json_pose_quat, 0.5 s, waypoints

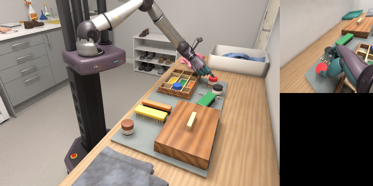R 450 564 897, 54 55 -64, 71 -70 0, 44, tips 15 6 124, 15 87 126, 6 43 74, -9 40 66, -21 39 59. Base. Camera 963 -409 1359, -66 55 -51, 64 77 0
{"arm": {"position": [0.450, 0.564, 0.897], "rotation": [0.164, -0.834, -0.351, -0.393], "gripper": 0.044, "thumb": [0.015, 0.006, 0.124], "index": [0.015, 0.087, 0.126], "middle": [0.006, 0.043, 0.074], "ring": [-0.009, 0.040, 0.066], "little": [-0.021, 0.039, 0.059]}, "base": [0.000, 0.000, 0.000]}

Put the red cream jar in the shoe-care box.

{"arm": {"position": [0.456, 0.586, 0.886], "rotation": [0.163, -0.834, -0.347, -0.396], "ring": [-0.009, 0.040, 0.065]}}
